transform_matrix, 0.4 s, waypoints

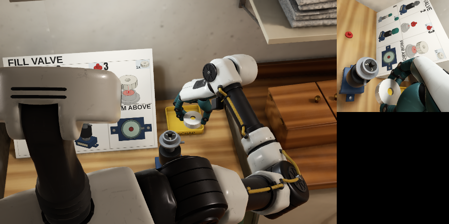R 469 -390 188, 3 -2 -100, 66 75 0, 41, tips 16 18 124, 24 75 125, 6 73 125, -10 43 56, -22 42 51. Base. Camera -419 7 1187, 66 -24 -71, -34 -94 0
matrix: -0.749 0.661 0.035 0.469 0.661 0.750 -0.024 -0.390 -0.042 0.005 -0.999 0.188; gripper: 0.041; thumb: 0.016 0.018 0.124; index: 0.024 0.075 0.125; middle: 0.006 0.073 0.125; ring: -0.010 0.043 0.056; little: -0.022 0.042 0.051
base: 0.000 0.000 0.000

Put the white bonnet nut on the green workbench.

matrix: -0.507 0.862 0.020 0.468 0.861 0.507 -0.027 -0.421 -0.033 0.003 -0.999 0.138; gripper: 0.026; thumb: 0.018 0.057 0.111; index: 0.021 0.052 0.119; middle: 0.005 0.054 0.118; little: -0.021 0.042 0.051
